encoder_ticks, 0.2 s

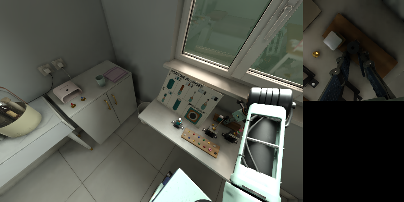R joints -19 72 -28 68 50 48 89, 666 87 43, 8 17 -98, 91 -41 0, 20. Torso joints 388. Base. Camera -28 190 798, 43 45 -78, 72 -69 0
1833,2862,1733,2820,2618,2595,3060,20,388,0,0,2048

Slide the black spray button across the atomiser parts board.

1835,2858,1738,2831,2630,2584,3070,20,388,0,0,2048
